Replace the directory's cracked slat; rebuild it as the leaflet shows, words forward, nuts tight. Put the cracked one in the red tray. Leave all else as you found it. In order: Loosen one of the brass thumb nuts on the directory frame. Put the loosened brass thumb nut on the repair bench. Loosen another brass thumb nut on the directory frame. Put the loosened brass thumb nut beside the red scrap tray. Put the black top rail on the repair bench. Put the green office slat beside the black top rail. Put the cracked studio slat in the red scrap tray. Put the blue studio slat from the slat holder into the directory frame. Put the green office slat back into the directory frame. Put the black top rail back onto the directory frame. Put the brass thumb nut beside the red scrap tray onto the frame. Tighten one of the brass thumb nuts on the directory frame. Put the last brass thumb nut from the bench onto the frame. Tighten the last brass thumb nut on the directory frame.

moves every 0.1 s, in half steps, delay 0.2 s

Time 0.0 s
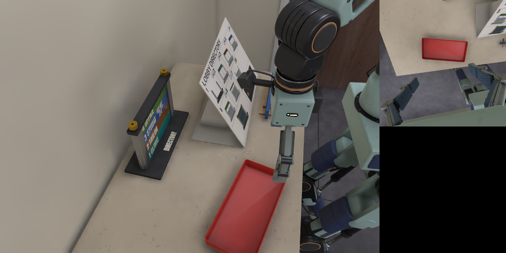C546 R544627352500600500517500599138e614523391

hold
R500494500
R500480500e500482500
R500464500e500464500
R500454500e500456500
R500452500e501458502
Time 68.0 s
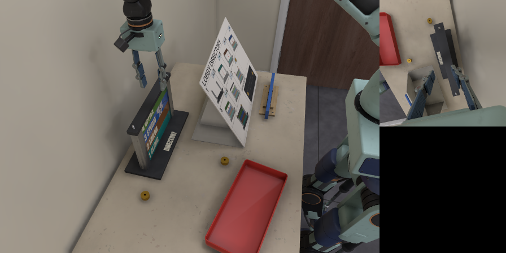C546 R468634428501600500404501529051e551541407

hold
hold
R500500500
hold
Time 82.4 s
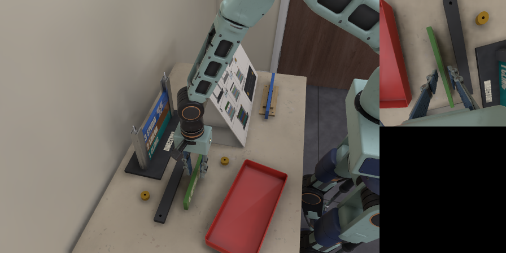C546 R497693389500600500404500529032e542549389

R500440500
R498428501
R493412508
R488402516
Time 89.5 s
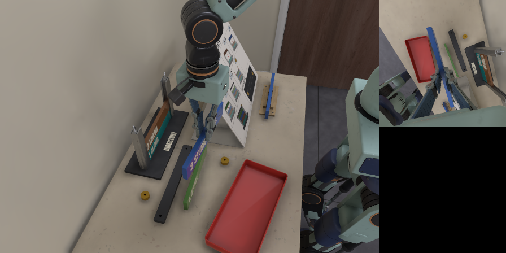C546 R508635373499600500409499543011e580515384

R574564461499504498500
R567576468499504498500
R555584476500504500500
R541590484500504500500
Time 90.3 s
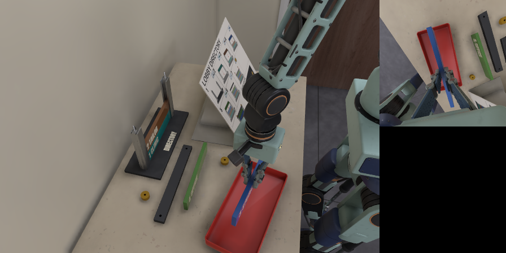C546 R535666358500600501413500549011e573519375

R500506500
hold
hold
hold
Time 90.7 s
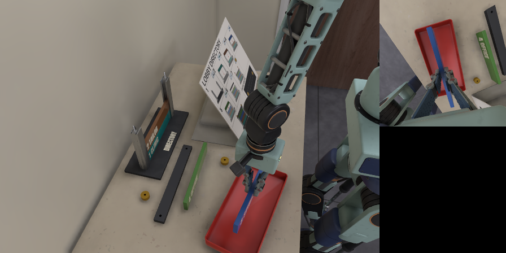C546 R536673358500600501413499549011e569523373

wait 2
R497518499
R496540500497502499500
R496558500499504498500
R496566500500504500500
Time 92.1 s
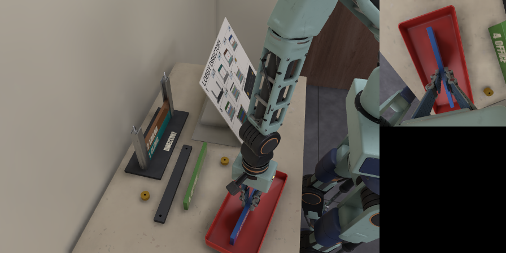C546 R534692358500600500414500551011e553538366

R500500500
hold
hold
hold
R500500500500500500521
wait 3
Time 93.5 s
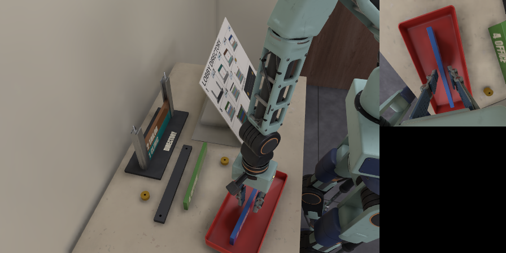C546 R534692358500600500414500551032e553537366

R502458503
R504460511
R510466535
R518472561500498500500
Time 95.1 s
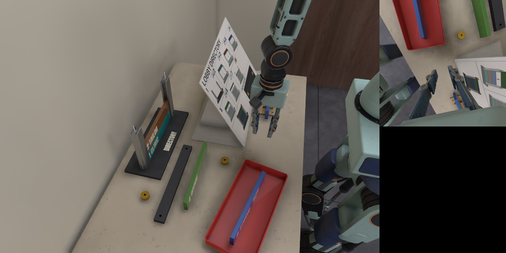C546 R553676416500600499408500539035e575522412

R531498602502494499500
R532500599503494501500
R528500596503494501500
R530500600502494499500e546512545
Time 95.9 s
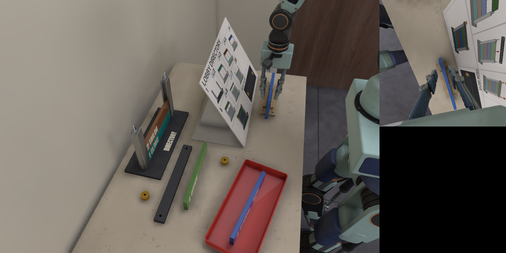C546 R567676460500600499405500531035e597526439

R519506563
R513508541
R506504519
hold
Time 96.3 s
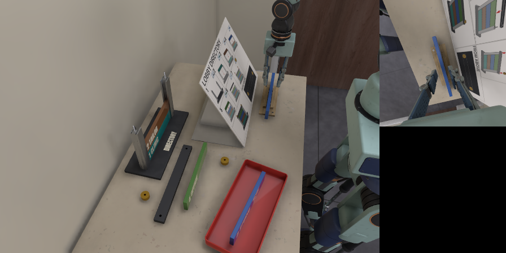C546 R573677476500600499404500529035e606531447

R500500500
hold
hold
hold
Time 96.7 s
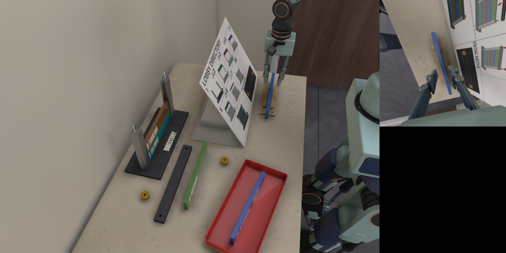C546 R573677478500600500404500529035e606532448

hold
R500514500
R500530500500500500497
R500540500
R500542500
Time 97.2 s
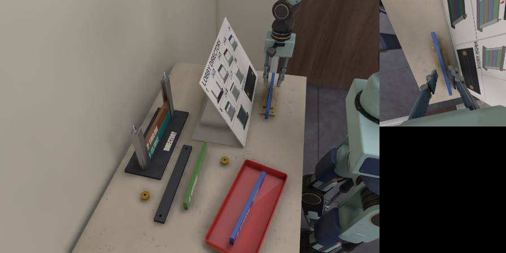C546 R573680478500600500404500529035e605533449

R500538500500500500500
R500532500
R499526498
R502520499
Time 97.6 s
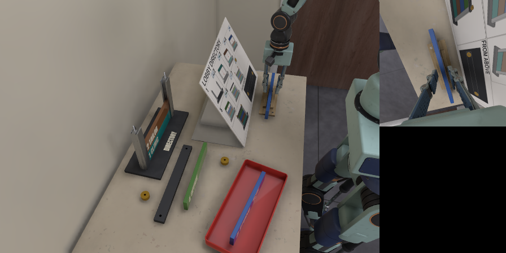C546 R574688478500600500404500529032e602538453

R500510500
hold
R500500500
R500500500500500500468
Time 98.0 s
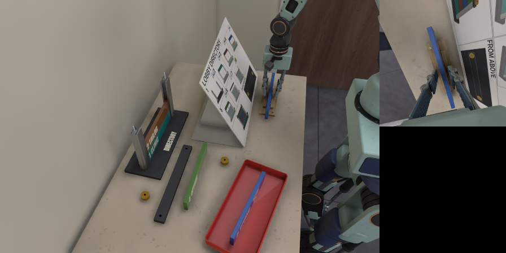C546 R573692478500600500404500529032e600542455

hold
R500500500
hold
hold
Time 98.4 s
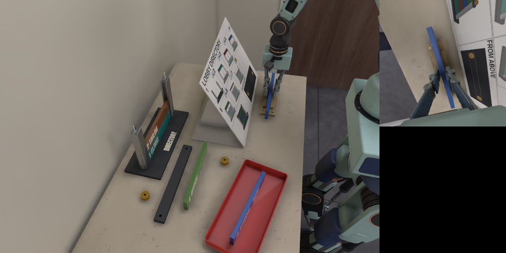C546 R573692478500600500404500529013e599542455

hold
hold
hold
R500480500
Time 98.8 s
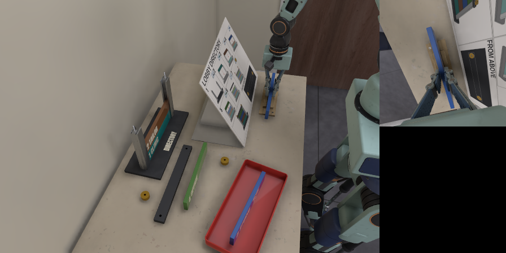C546 R573692478500600500404500529011e599542455

R500458500
R500436500
R497422499
R492408498
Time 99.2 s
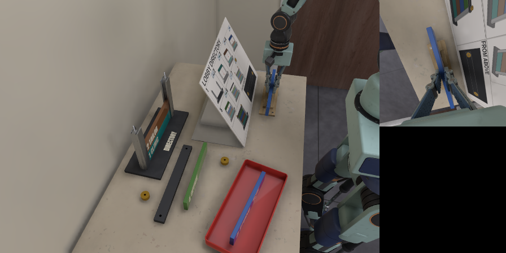C546 R574686478500600500404500529011e601538453

R488400495
R480398493
R473400488
R463404486
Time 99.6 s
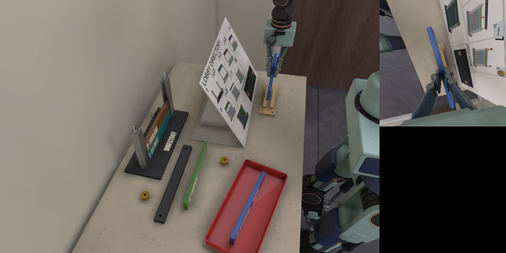C546 R571665477500600500404500529011e609526442

R455410481
R444414478
R437420473
R428428469
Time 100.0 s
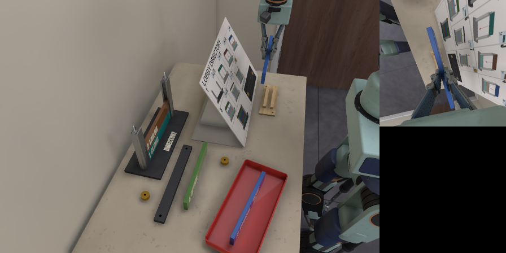C546 R563644473500600500404500529011e611517429

R423438468
R416446464
R412452462
R410460461500500500500
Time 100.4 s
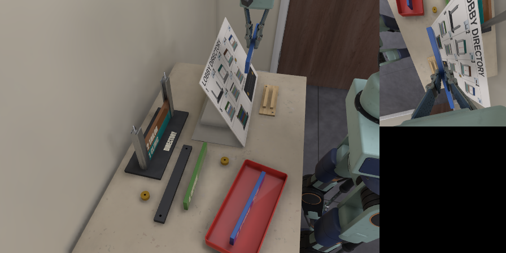C546 R547629466500600500404500529011e608514421

R409466459
R406474458
R406480458
R403486458
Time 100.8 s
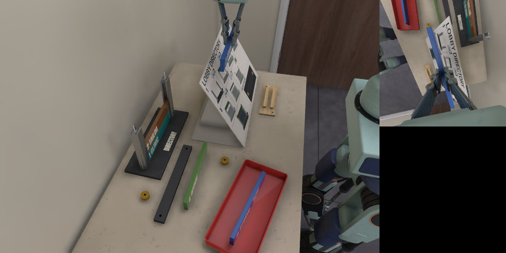C546 R527620457500600500404500529011e600516422

R404488459
R403492458
R405496457
R404502455
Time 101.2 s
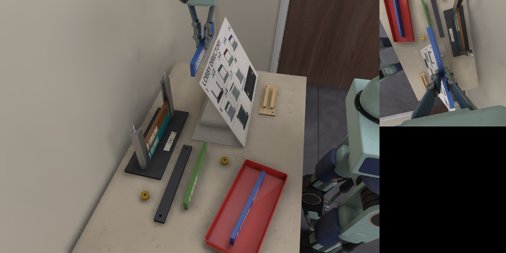C546 R506617448501600500404501529011e587521425

R403508458
R407520460
R411532460
R419550461
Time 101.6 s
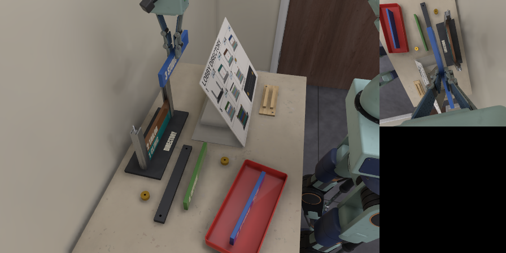C546 R484618439501600500404501529011e571531425

R430566468
R449578478
R468582488
R486566496
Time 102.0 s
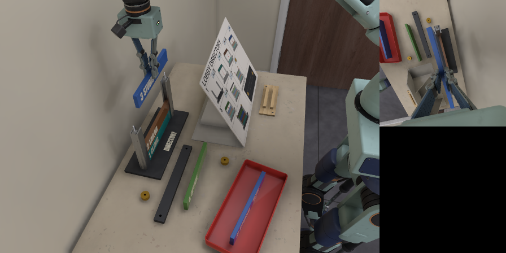C546 R468630431501600500404501529011e554545422

R496544497
R500522500e500510512
R501506502e500506509
hold
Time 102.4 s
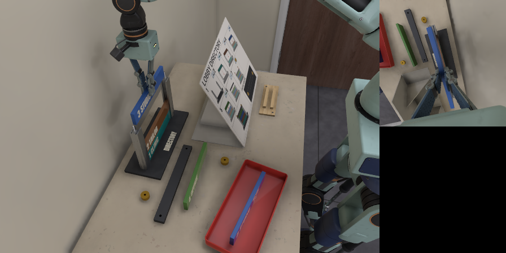C546 R465643430500600500404500529011e549552422

hold
hold
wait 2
R502508499
R502518499
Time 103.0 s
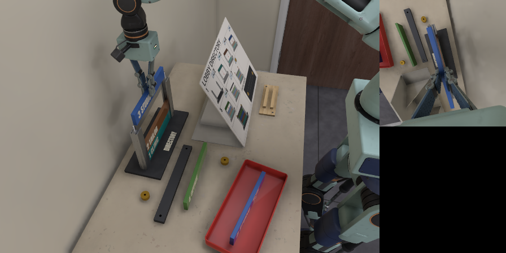C546 R464643430500600500404500529011e549553423

R503522501
R502524499
R500534500
R500546500
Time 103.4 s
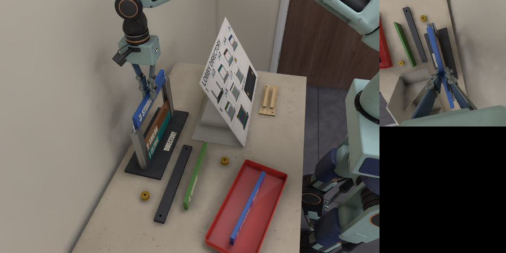C546 R465647430500600500404500529011e549553424

R500556500
R501560497
R501558497
R502552499
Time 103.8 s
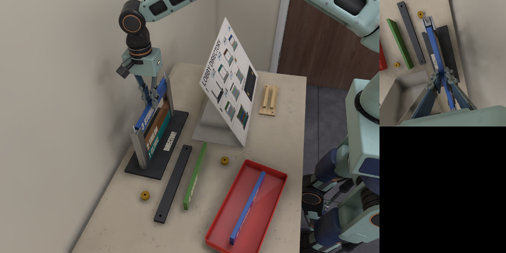C546 R465657430500600500404500529011e547557425

R502538499
R502526499
R502512499
hold
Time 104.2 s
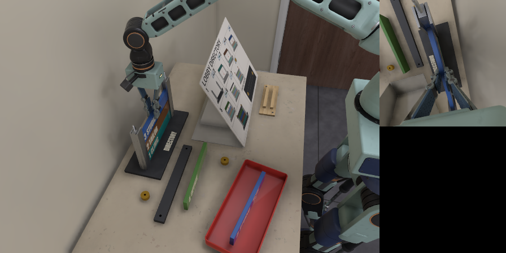C546 R465668430500600500404500529011e545562425

hold
R503502501
R502506499
R500500500500500500500
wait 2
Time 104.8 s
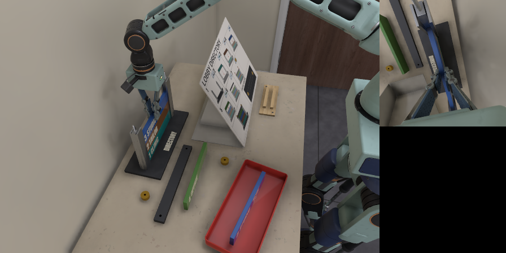C546 R465668430500600500404500529011e545563425

hold
hold
hold
R502500499500500500521
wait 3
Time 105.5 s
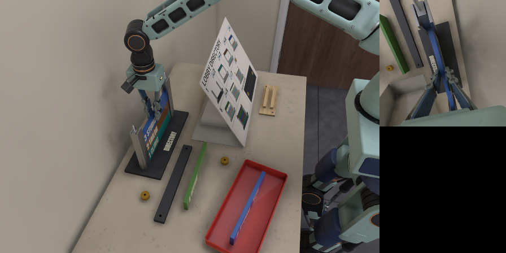C546 R465669430500600500404500529019e545563425

hold
hold
R501480502
R500458500
R505446493
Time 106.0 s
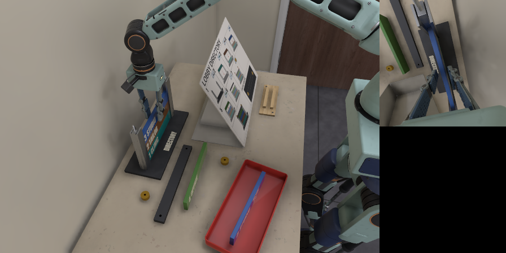C546 R465668430500600500404500529032e545563425

R514448483
R532460459
R551478435499500498500
R563494419
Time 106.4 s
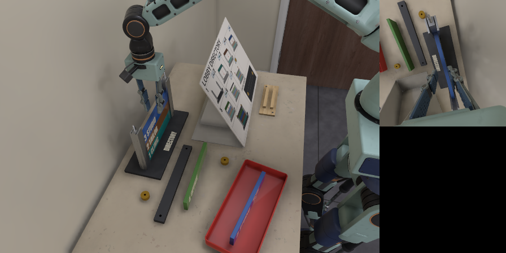C546 R467657427499600500404499529032e548556424

R568504417499500498503
R569514414
R565522416
R564536421
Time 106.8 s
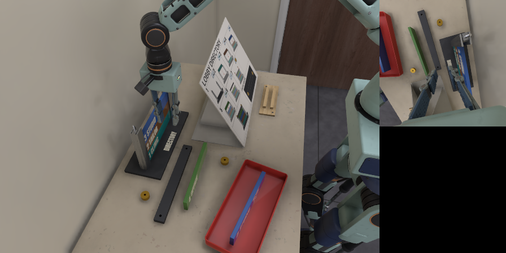C546 R481657410499600500404499529035e555543419

R559550426
R546566443
R533576456
R520566478
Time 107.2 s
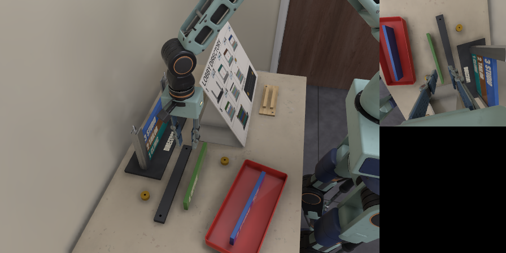C546 R494666393500600500404500529035e556537412

R509546491
R503524496
hold
hold
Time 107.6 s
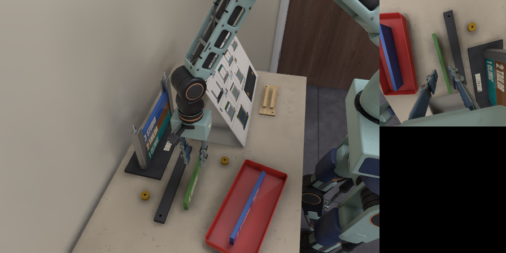C546 R497679388500600500404500529035e551542409

hold
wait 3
R501514502
R502530503500500500497
R502540503
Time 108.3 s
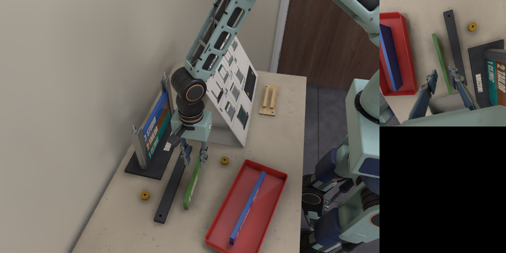C546 R497679388500600500404500529035e550542409

R501542502
R499538503
R500532500
R500526500
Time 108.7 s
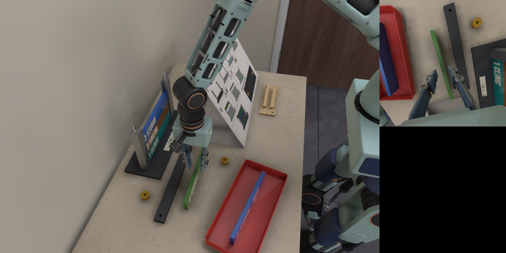C546 R498687389500600500404500529035e547547408

R500522500
R500510500
hold
hold
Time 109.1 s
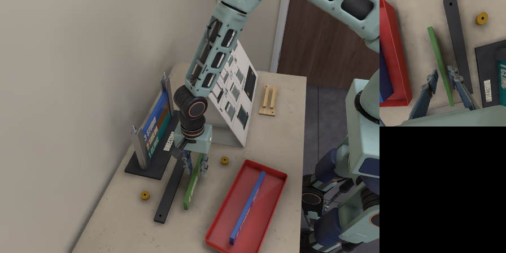C546 R498693389500600500404500529032e544551408

hold
R500500500500500500468
hold
hold
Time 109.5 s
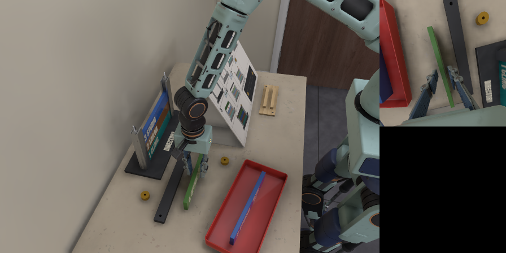C546 R498693389500600500404500529032e544551408

hold
hold
hold
hold
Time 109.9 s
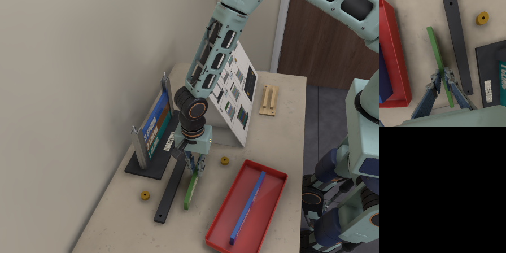C546 R498693389500600500404500529011e544551408

hold
hold
hold
R500480500e509490509
R500458500
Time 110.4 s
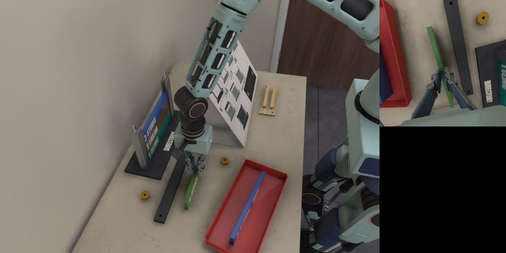C546 R498693389500600500404500529011e544551408

R498434501
R494416501
R489404504
R481398506
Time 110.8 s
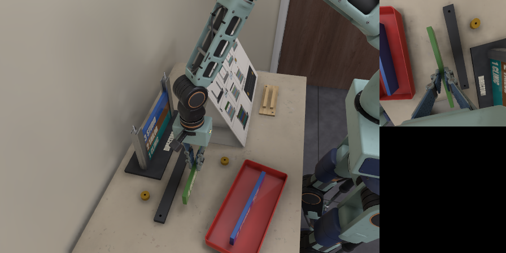C546 R497682389500600500404500529011e548546409

R469400510
R459402516
R449408528
R443416538
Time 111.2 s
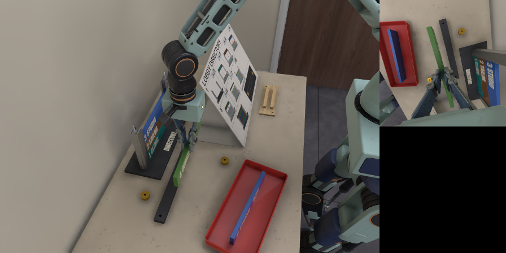C546 R492660391500600500404500529011e557536411

R443428554
R444442568
R446458585
R453472592
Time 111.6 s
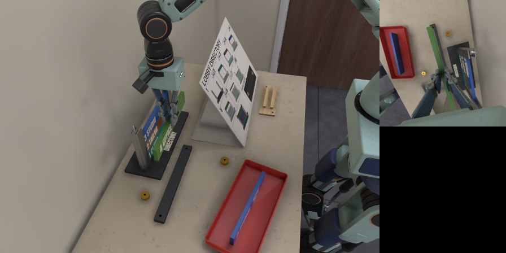C546 R481642401500600499404500529011e559535413

R455484596
R457494592
R463506573
R471516550
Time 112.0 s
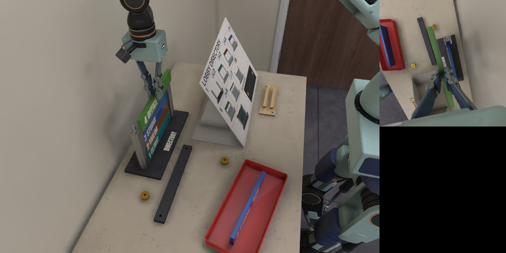C546 R471636420501600499404501529011e555542419

R482528526
R491534509
R497524502
hold
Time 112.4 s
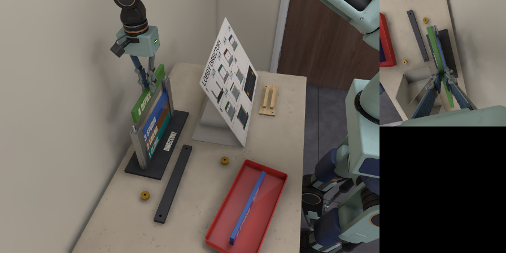C546 R465641430501600499404501529011e550551423

hold
hold
hold
hold
hold
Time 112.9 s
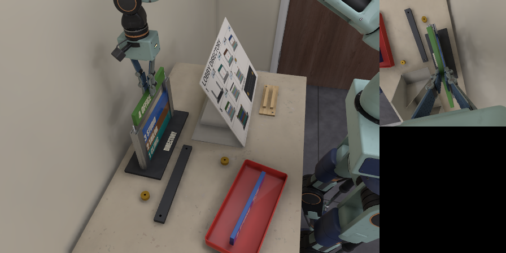C546 R465643430500600499404500529011e549552423

R500506500
R500514500
R500520500
R500520500
R500526500501500502500
R500532500
